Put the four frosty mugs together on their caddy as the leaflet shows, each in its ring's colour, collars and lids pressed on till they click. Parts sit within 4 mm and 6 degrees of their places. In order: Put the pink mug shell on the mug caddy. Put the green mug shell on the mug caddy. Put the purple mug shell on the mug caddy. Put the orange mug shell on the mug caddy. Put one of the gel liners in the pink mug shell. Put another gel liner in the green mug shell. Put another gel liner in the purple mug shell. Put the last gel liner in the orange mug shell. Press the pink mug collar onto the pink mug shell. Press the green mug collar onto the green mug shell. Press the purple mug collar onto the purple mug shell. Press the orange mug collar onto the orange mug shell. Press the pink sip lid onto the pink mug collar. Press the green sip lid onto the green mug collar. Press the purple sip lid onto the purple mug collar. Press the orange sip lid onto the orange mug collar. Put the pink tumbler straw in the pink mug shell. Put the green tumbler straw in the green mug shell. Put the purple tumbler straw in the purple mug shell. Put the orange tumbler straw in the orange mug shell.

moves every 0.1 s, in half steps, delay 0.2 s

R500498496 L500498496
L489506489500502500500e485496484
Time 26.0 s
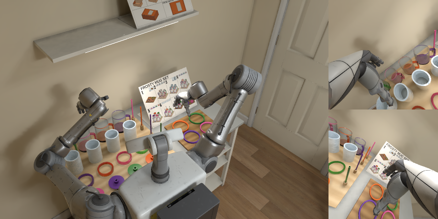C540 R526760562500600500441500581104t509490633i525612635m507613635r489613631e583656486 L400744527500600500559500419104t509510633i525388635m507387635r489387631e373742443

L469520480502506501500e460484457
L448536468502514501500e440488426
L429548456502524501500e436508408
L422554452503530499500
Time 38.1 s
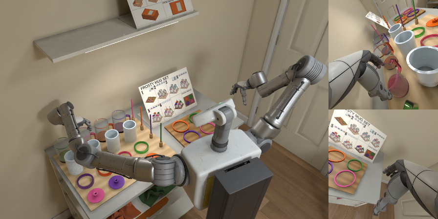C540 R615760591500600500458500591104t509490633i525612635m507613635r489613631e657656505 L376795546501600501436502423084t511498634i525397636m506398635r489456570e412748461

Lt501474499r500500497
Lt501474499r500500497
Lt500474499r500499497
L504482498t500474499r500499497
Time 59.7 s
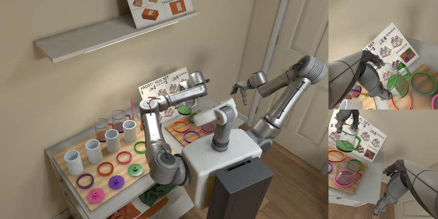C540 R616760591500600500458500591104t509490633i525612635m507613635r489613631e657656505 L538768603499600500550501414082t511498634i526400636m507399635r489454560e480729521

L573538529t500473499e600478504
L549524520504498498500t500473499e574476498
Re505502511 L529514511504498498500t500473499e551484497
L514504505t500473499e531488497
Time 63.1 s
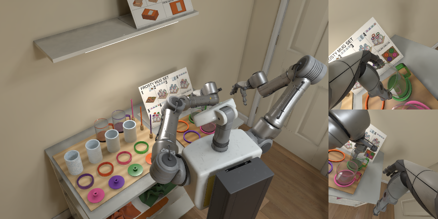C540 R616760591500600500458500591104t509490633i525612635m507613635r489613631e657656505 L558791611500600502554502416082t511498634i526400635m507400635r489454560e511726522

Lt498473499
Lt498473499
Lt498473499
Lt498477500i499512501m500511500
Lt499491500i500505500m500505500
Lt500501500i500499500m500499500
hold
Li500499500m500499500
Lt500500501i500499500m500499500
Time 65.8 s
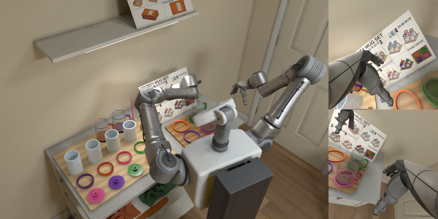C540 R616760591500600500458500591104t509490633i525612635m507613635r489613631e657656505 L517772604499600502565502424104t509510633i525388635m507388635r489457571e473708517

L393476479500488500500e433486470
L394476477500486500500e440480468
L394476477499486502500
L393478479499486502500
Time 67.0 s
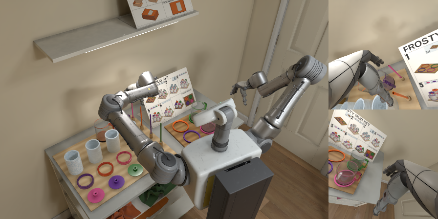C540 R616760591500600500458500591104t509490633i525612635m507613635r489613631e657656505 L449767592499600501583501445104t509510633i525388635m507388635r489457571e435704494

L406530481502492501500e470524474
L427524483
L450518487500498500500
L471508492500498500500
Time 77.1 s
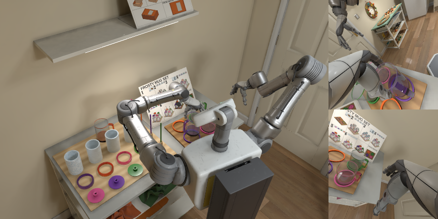C540 R616760591500600500458500591104t509490633i525612635m507613635r489613631e657656505 L546779567502600500400502496083t511497634i526398636m508398635r489454561e453724511

L498528496503496500500t496473499
L498540496t496473498e499516502
L497538498503498500500t496473498e500516500
L497530498502498501500t496473498
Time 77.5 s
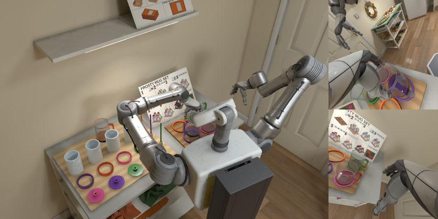C540 R616760591500600500458500591104t509490633i525612635m507613635r489613631e657656505 L546782567502600501400502495083t511497634i526398636m508398635r489454561e453726511

L501526496t496473498
L500522497t496473498
L500522497t496473498
L498516496t496473498
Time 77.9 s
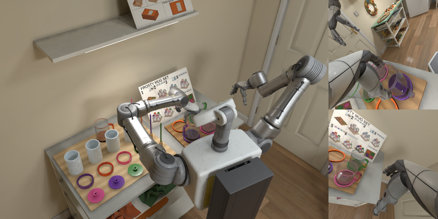C540 R616760591500600500458500591104t509490633i525612635m507613635r489613631e657656505 L545790567501600502400501494083t511497634i526398636m508398635r489454561e453729511

Lt496473499
Lt496473499m499516499
Lt496473498
Lt496473498
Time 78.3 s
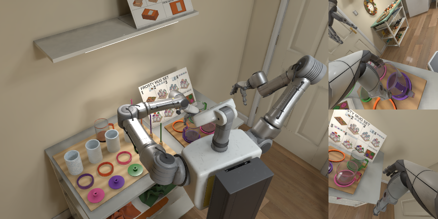C540 R616760591500600500458500591104t509490633i525612635m507613635r489613631e657656505 L545793567501600502400501494083t511497634i526398636m508398635r489454561e453731511

Lt498486500i500505501m500508500
Lt500501500i501500500m501500500
hold
Li500499500m500499500
Lt500500501m500499500
L500498497t500501500i499498500m500499500
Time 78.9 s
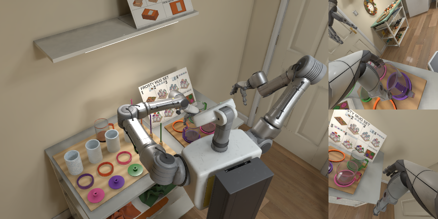C540 R616760591500600500458500591104t509490633i525612635m507613635r489613631e657656505 L545793567501600502400501494088t510500634i527396636m508396635r489454561e453731511

Lt499504500i499497501m500495500r500500501
Lt499507499i499496500r500502505
Lt499506500i500496500m499497500r500501506
Lm499499500r500501506
L497484498i500500499r500501506
L495460497t500499500i500501500
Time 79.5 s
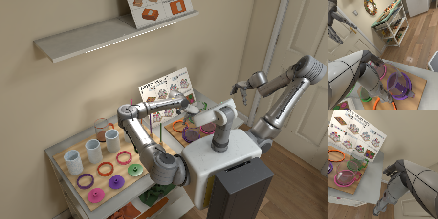C540 R616760591500600500458500591104t509490633i525612635m507613635r489613631e657656505 L545793567501600502400501494098t509506634i526391636m508392635r489455565e453731511

L484444499500496500500t500503499i500495499m500496500r500501503
L465440498500488500500
L439448496500478500500e453462470
L415462496500470500500e438466456
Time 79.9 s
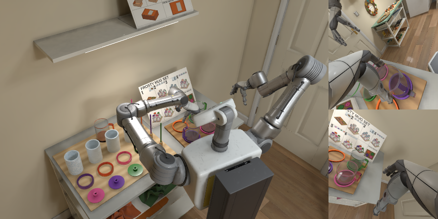C540 R616760591500600500458500591104t509490633i525612635m507613635r489613631e657656505 L543785567501600502400501491100t509508633i526393636m507390635r489456571e450725509

L402474497498464499500e433472449
L402480497498462499500e437478446
L407482496500462500500e443480445
L412482497500462500500e451480448
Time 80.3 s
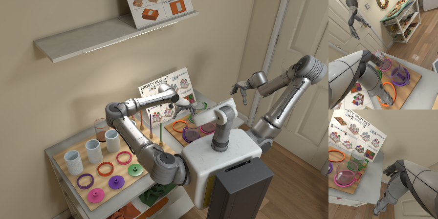C540 R616760591500600500458500591104t509490633i525612635m507613635r489613631e657656505 L528778567501600502404502472104t509510633i526389635m507388635r489456571e439720501

L416484498500462500500e457482450
L419486497500462500500e461482451
L420486495500462500500
L422484497498462499500
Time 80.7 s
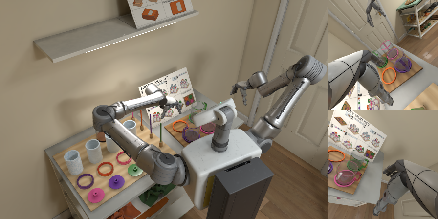C540 R616760591500600500458500591104t509490633i525612635m507613635r489613631e657656505 L507774567501600502418502443104t509510633i526389635m507388635r489456571e425714486

L425486496498462499500
L425486499500462500500
L426486497499462502500
L427486496499462502500
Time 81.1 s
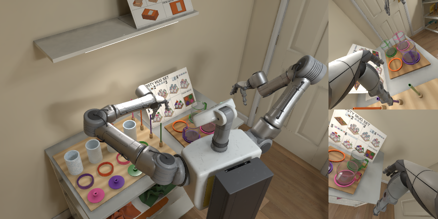C540 R616760591500600500458500591104t509490633i525612635m507613635r489613631e657656505 L492772567501600501434502425104t509510633i526389635m507388635r489456571e420712478

L428486498500462500500
L428486498502462501500
L428486498502462501500e486492468
L427490496500462500500e490492473
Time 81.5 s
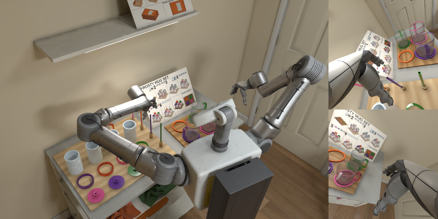C540 R616760591500600500458500591104t509490633i525612635m507613635r489613631e657656505 L475769567501600501461502408104t509510633i526389635m507388635r489456571e414711468

L426494497500462500500e490496476
L426498497500462500500
L425500499499462502500
L423506498500462503500
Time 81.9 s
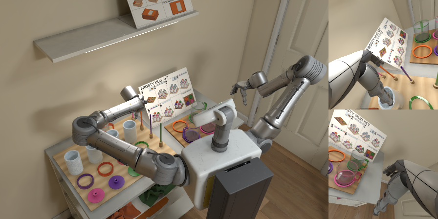C540 R616760591500600500458500591104t509490633i525612635m507613635r489613631e657656505 L459767567501600502488502401104t509510633i526389635m507388635r489456571e412710462

L423508498502464501500
L420510495500462500500
L417510496499462502500
L416510498500462503500e498506496
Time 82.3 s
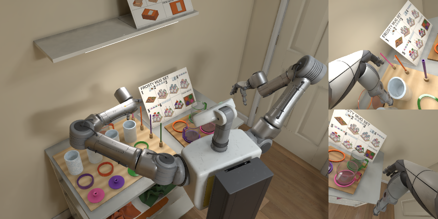C540 R616760591500600500458500591104t509490633i525612635m507613635r489613631e657656505 L443768567500600502516502401104t509510633i526389635m507388635r489456571e410712458

L412510500502462501500e498506496
L408512499500462500500e498508499
L403512498499464502500e499510502
L399512498500466503500e499512504
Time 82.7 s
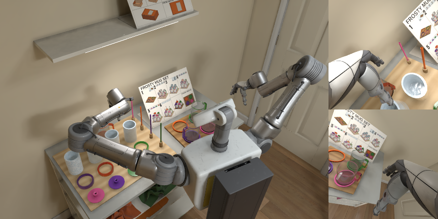C540 R616760591500600500458500591104t509490633i525612635m507613635r489613631e657656505 L427771567500600501540501408104t509510633i526389635m507388635r489456571e409713457

L412512497500472503500e501510506
L438508498502482501500
L464504499502490501500
L482500497
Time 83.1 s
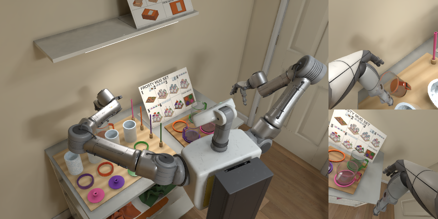C540 R615760591500600500458500591104t509490633i525612635m507613635r489613631e657656505 L405774566500600501562501422104t509510633i526389635m507388635r489456571e409715456

L492498497
hold
hold
hold
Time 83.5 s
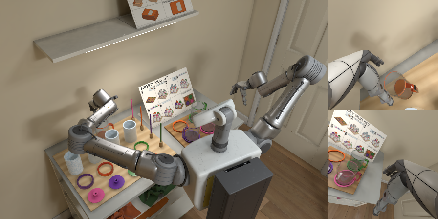C540 R616760591500600500458500591104t509490633i525612635m507613635r489613631e657656505 L401774567499600501564502423104t509510633i526389635m507388635r489456571e409715456

hold
hold
L501500498
hold
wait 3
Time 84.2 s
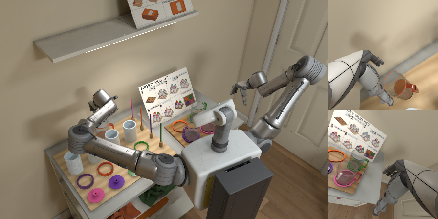C540 R615760591500600500458500591104t509490633i525612635m507613635r489613631e657656505 L401775567499600501564502423104t509510633i526389635m507388635r489456571e409715456

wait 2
L502522497
L502548497
L501564498
L501564498
L501554498500498500500
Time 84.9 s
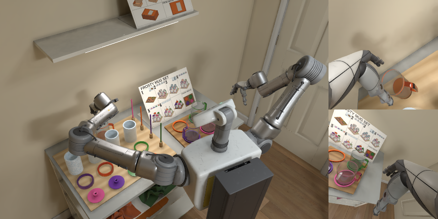C540 R616760591500600500458500591104t509490633i525612635m507613635r489613631e657656505 L401783567499600501564502423104t509510633i526389635m507388635r489456571e409720457

L502538497
L502528497
L502524497
L501514498
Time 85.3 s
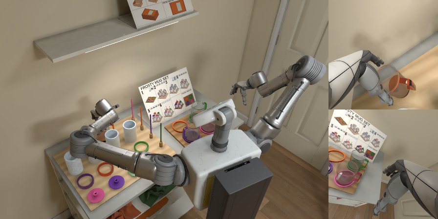C540 R615760591500600500458500591104t509490633i525612635m507613635r489613631e657656505 L401792567499600501565501424104t509510633i526389635m507388635r489456571e409724458

hold
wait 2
Lt501494501i500502500m500504500
L500498497t501490501i500505500m500507500
Lt502488501i500508500m500510500
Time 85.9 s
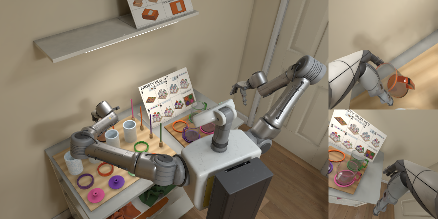C540 R615760591500600500458500591104t509490633i525612635m507613635r489613631e657656505 L402795567499600501565501424104t509510633i526389635m507388635r489456571e409726458

Lt501496500i500494498m500510500
Lt500502500i500493498m500505500
Lt500496500i500497499m500502500
Lt501483501i500509502m500505500r500500498
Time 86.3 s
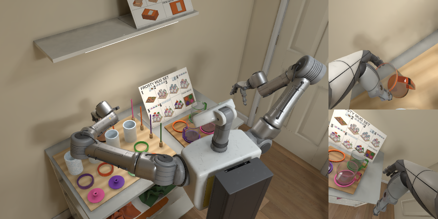C540 R615760591500600500458500591104t509490633i525612635m507613635r489613631e657656505 L401795567499600501565501424089t510500634i526392636m507398635r489456571e409726458

Lt501473500i499514503m500511500r500500497
Lt501473499i499512502m500515499r500500497
Lt501474499i499510501m499517499r500500497
Lt500475499r500500497
